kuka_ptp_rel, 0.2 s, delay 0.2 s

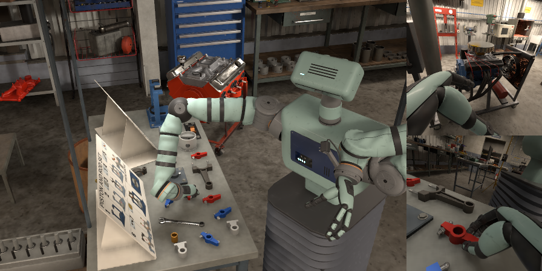R joints 90 66 -125 91 -87 101 29, 317 -401 15, -31 -42 -85, -88 47 9, 10, tips 13 29 104, 20 52 105, 5 50 105. L joints 12 141 29 138 -117 78 -40, 431 231 404, 66 -33 -67, -42 -91 3, 81, tips 13 10 103, 18 -89 104, 3 -90 105. Torso joints 217. Base. Camera 1084 590 1074, -55 -64 -53, -75 66 -2

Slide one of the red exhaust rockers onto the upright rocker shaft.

R: PTP_REL {A1 3.01, A2 1.69, A3 0.48, A4 0.64, A5 1.24, A6 3.52, A7 0.14}
R: GRIP(0.0)
R: SET_thumb({thumb_x -1.0, thumb_y -5.8, thumb_z 3.8})
R: SET_index({index_x 1.2, index_y 2.6, index_z 1.8})
R: SET_middle({middle_x 0.7, middle_y 2.7, middle_z 1.9})
